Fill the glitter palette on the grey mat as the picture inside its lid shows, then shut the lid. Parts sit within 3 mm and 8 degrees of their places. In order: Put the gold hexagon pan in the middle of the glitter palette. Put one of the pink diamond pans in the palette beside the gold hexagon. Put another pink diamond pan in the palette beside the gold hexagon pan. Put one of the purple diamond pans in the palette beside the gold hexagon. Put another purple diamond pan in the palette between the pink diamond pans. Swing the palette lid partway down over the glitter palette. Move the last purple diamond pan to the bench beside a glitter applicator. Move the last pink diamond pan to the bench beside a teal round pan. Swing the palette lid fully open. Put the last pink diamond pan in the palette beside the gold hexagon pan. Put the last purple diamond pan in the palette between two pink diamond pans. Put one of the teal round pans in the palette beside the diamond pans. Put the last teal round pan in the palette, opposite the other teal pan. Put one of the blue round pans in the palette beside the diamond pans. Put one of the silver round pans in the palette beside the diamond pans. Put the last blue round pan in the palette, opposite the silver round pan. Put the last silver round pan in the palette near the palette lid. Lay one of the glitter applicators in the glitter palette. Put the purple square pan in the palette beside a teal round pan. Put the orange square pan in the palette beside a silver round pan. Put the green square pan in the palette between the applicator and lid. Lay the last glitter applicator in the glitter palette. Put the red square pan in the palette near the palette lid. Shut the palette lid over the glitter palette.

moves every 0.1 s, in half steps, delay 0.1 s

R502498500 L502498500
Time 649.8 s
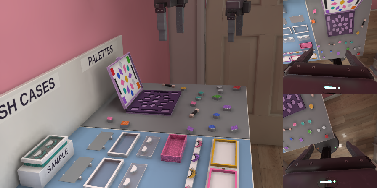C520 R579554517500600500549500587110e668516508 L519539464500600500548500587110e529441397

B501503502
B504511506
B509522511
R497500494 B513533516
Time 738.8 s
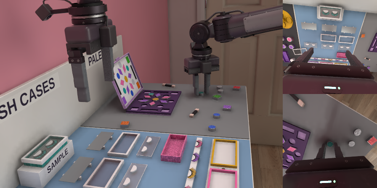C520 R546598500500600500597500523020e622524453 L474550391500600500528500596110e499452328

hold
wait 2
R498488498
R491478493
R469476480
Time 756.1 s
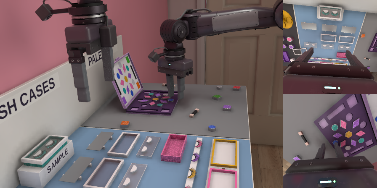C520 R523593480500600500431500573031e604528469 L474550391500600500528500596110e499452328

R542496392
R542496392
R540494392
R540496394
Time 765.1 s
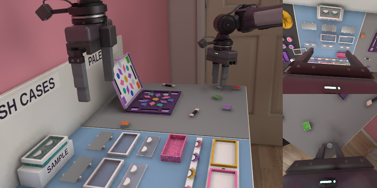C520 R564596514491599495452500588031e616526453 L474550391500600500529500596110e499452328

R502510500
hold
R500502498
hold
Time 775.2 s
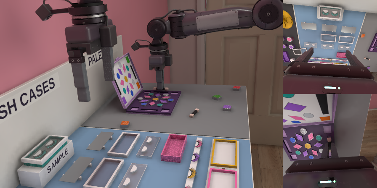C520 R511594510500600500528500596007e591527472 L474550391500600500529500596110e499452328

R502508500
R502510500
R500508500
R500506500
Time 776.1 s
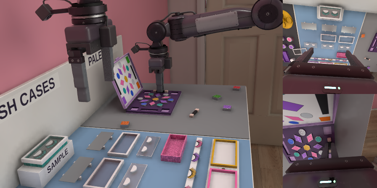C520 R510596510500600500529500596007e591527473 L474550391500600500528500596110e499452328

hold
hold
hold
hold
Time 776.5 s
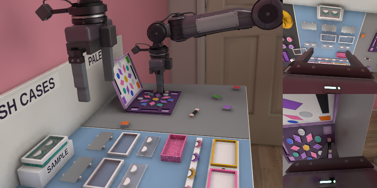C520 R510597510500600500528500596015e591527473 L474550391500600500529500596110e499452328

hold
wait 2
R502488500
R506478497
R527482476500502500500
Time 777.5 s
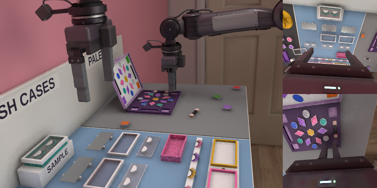C520 R523593499500600500531500595015e603528465 L474550391500600500529500596110e499452328

R600496414500504500500
R598496416500504500500
R596496417500506500500
R589502424
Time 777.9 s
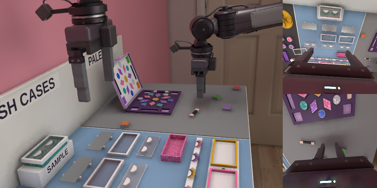C520 R545592480500600500534500594034e628522458 L474550391500600500528500596110e499452328

R576508435498504500500
R551510457498504500500
R529510476
R513506490
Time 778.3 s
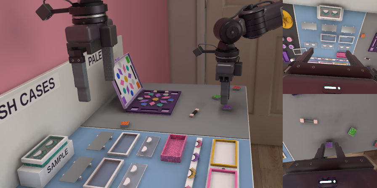C520 R559593467499600500537500593034e646513464 L475550391500600500529500596110e499452328

R505502495
hold
hold
R502506502500502500500
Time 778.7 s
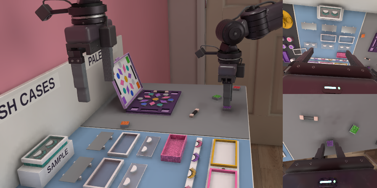C520 R560594466500600500537500593034e647512466 L474550391500600500529500596110e499452328

R500514502
R500516502e489508511
R500514502e492506513
R502510502e495504505
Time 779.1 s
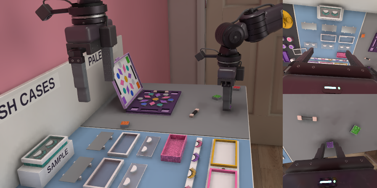C520 R560597467500600500538500593034e646513467 L474550391500600500529500596110e499452328

R502506498e496504499
Re496502499
hold
hold
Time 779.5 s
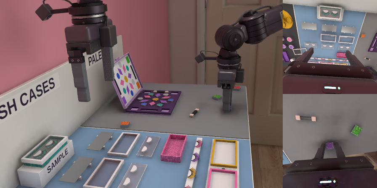C520 R560598467500600500537500593034e645513468 L474550391500600500528500596110e499452328

R502500502500500500484
hold
hold
hold
hold
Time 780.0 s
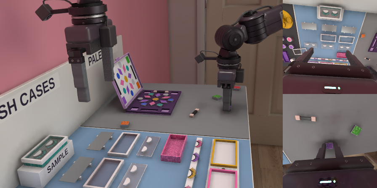C520 R560598467500600500537500593023e645513468 L474550391500600500528500596110e499452328

hold
R502500500500500500494
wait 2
R498488500500498500500
R488478500
R458476502500496500500
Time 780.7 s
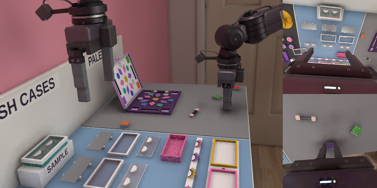C520 R560597467500600500537500593023e645513467 L474550391500600500529500596110e499452328

R428478502500496500500
R404482503500496500500
R389488503500494500500
R386492505500494500500
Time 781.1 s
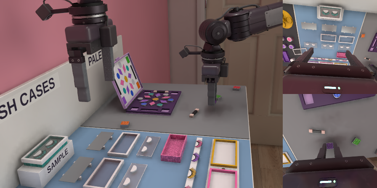C520 R545593467500600500534500594023e633521465 L474550391500600500528500596110e499452328

R388496505500496500500
R400500503500496502500
R416504503500496502500
R444506501500496502500
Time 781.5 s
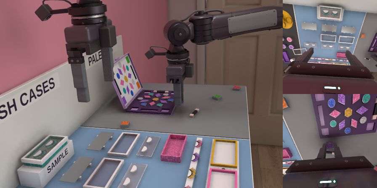C520 R520592468501600500531500595023e610528465 L474550391500600500529500596110e499452328

R470506502500496502500
R488502502
hold
hold
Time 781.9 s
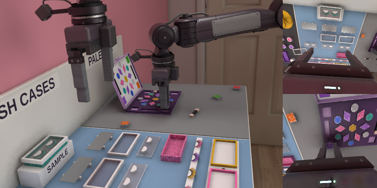C520 R511593468500600500528500596023e601528466 L474550391500600500529500596110e499452328

hold
R502506500
R502514500
R502514502
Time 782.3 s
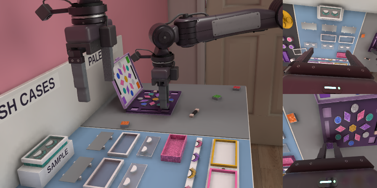C520 R511594468500600500528500596023e601528466 L474550391500600500528500596110e499452328

R502512502
R502510500
R502508500
hold
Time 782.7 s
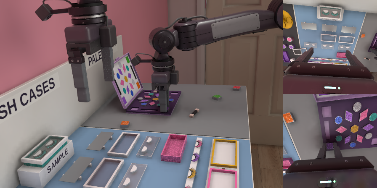C520 R511597468500600500528500596023e601528467 L474550391500600500529500596110e499452328

hold
hold
R502502500500500500510
R502500500500500500506
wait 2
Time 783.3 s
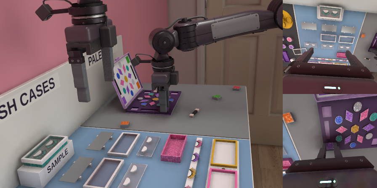C520 R511597468500600500528500596023e601528467 L474550391500600500529500596110e499452328

hold
hold
hold
R504498501
hold
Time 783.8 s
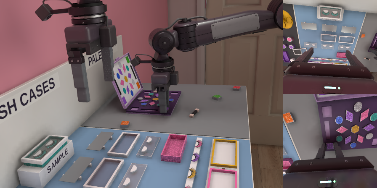C520 R511597468500600500528500596029e601528467 L474550391500600500529500596110e499452328

hold
hold
R502488500
R498478498
R474480483500496500500
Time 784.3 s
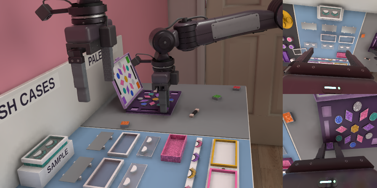C520 R511596468500600500528500596029e601528467 L474550391500600500528500596110e499452328

R443486463500492500505
R416490447500490500500
R401490439500490500500
R405494440500490500500
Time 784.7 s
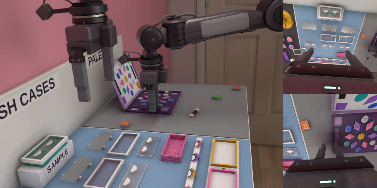C520 R500593461500600500523500597029e590527466 L475550391500600500528500596110e499452328

R421500450500490502500
R449506466498490502500
R473506481498492500500
R491504493
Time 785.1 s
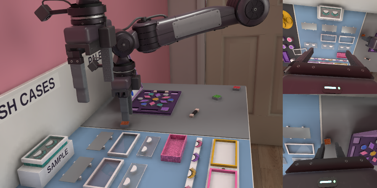C520 R482593450500600500516500599034e571522463 L474551391500600500529500596110e499452328

hold
R504498501500500502500
hold
hold
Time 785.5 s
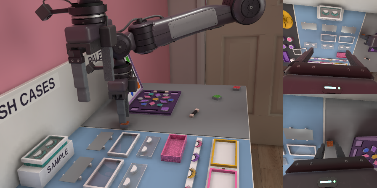C520 R481594449500600500514500599034e569521463 L474550391500600500529500596110e499452328

hold
hold
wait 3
R503506504
R503512504
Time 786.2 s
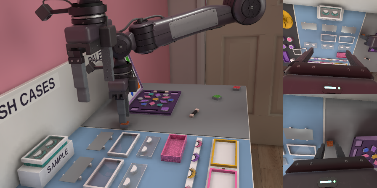C520 R481594449500600500514500599034e569521463 L474550391500600500528500596110e499452328

R502514502
R502512500
R502508500
R502504502
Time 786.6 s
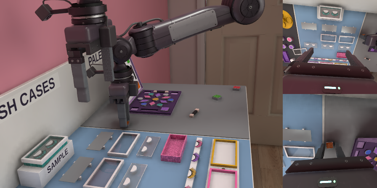C520 R481597449500600500514500599034e568521463 L474550391500600500529500596110e499452328

hold
hold
R504500501500500500484
hold
R502498500
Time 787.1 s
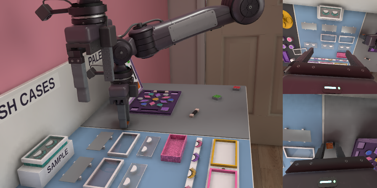C520 R481598449500600500514500599034e568521463 L474550391500600500529500596110e499452328

hold
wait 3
R502498502500500500494
hold
hold
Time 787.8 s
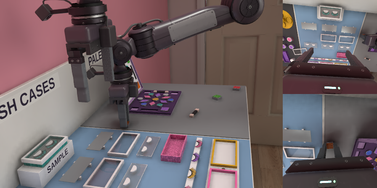C520 R481598449500600500514500599023e568520463 L474550391500600500529500596110e499452328

hold
R507488505500502500500
R514476514
R532476540500504500500
R554482570500506500500
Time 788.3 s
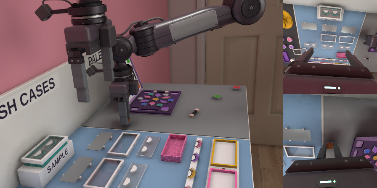C520 R481595450500600500515500599023e570521463 L474550391500600500529500596110e499452328

R571486591498506500500
R578488605500506500500
R581490608500506500500
R581492608500506500500
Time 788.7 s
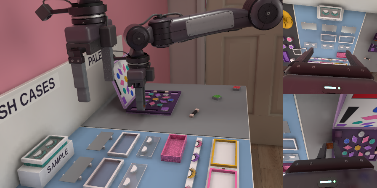C520 R495592469500600500520500598023e585527467 L474550391500600500529500596110e499452328

R581496608500506500500
R581500606502506498500
R573504595502508498500
R561508581
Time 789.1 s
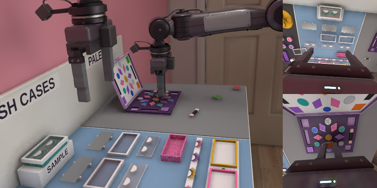C520 R513591492500600500524500597023e599528466 L474550391500600500528500596110e499452328

R542508555500504500500
R524508531500504500500
R512504513
R504500503502502500500
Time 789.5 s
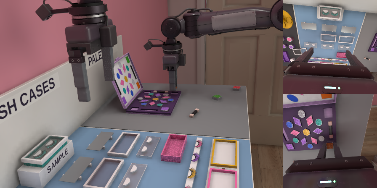C520 R522593505500600499528500596023e602528466 L474550391500600500529500596110e499452328

hold
hold
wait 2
R500500498
hold
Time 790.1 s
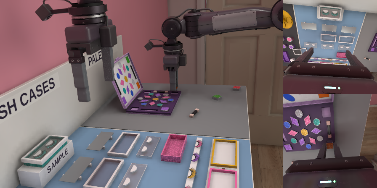C520 R523593506500600500528500596023e602528466 L474550391500600500529500596110e499452328

hold
hold
R502504498
R504510497
R504512499
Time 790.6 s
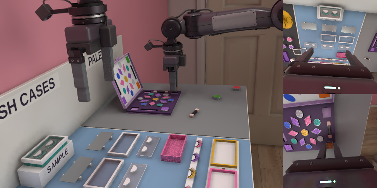C520 R522594505500600500529500596023e602528466 L474550391500600500529500596110e499452328

R502510500
R500508500
R502508500
hold
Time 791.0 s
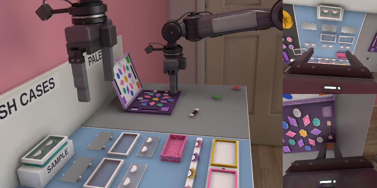C520 R522596505500600500528500596023e603528467 L474550391500600500528500596110e499452328

hold
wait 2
R502498500498500500510
R502498500498500500506
hold
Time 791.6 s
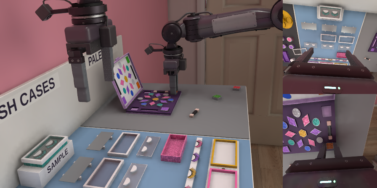C520 R522597505500600500529500596023e602528467 L474550391500600500528500596110e499452328

hold
hold
hold
hold
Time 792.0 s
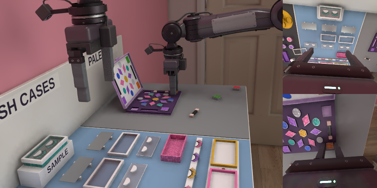C520 R522597505500600500529500596029e602528467 L474550391500600500529500596110e499452328

hold
R502486500
R508478497502502500500
R534480485502518502500
R569488471503536504505
